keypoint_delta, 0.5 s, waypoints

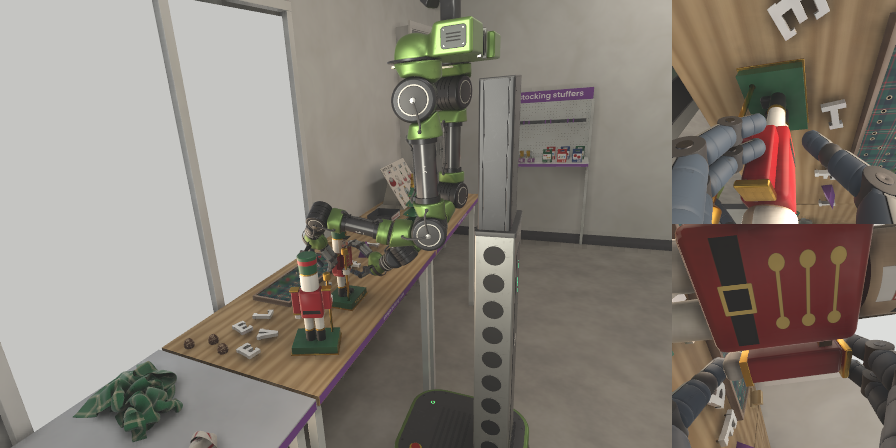R 2 598 1485, -82 -6 57, 5 -100 -2, 94, tips 0 -54 145, 12 56 147, -12 57 147. L -88 575 1380, 23 94 26, -76 0 65, 30, tips 0 24 146, 12 -23 147, -12 -23 147. Base. Camera 1597, -3 30 95, 100 9 0

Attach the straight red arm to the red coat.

R498500495501485500499514500t500536496i500469499m500469499 L500500501497501502504501496t500500500i500500500m500499500 B500500500
